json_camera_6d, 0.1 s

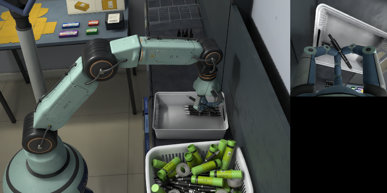R 227 37 1232, 9 72 69, -97 -11 23, 7, tips 0 -12 130, 15 8 131, -7 1 131. Base. Camera 1012, -8 -71 -69
{"arm": {"position": [0.227, 0.037, 1.232], "rotation": [-0.243, 0.687, -0.685, -0.966, -0.108, 0.235], "gripper": 0.007, "thumb": [0.000, -0.012, 0.130], "index": [0.015, 0.008, 0.131], "middle": [-0.007, 0.001, 0.131]}, "base": [0.000, 0.000, 0.000]}

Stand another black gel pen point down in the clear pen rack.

{"arm": {"position": [0.226, 0.035, 1.230], "rotation": [-0.243, 0.687, -0.685, -0.966, -0.109, 0.233], "gripper": 0.000, "thumb": [0.000, -0.009, 0.129], "index": [0.006, 0.003, 0.127], "middle": [0.000, -0.001, 0.126]}, "base": [0.000, 0.000, 0.000]}
